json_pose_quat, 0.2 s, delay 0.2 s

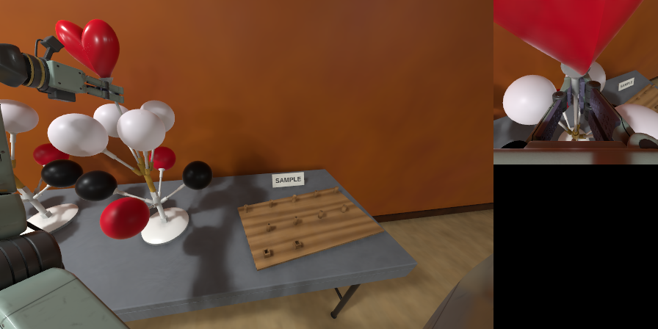R 889 35 563, 59 -70 -39, -74 -66 7, 8. Base. Camera 234 -45 639, 74 -42 -52, -50 -87 0
{"arm": {"position": [0.889, 0.035, 0.563], "rotation": [0.252, 0.770, -0.323, 0.489], "gripper": 0.008}, "base": [0.000, 0.000, 0.000]}

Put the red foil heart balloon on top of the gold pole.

{"arm": {"position": [0.880, 0.034, 0.563], "rotation": [0.245, 0.764, -0.326, 0.500], "gripper": 0.000}}
